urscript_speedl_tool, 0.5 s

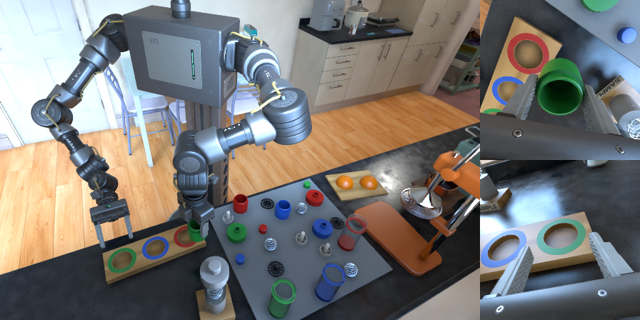R -354 780 506, 42 35 -84, -90 0 -44, 73. L -92 689 498, 0 100 1, 69 1 -72, 56. Base. Camera 835, 3 65 76, 100 -5 0

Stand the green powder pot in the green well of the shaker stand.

speedl(in_tool([0.000, 0.000, 0.000, 0.00, 0.00, 0.00]), a=5) # right
rq_move(86) # right
speedl(in_tool([-0.196, -0.113, 0.055, 0.00, 0.00, -0.25]), a=5) # left
rq_move(139) # left
set_base([0.000, 0.000, 0.000])
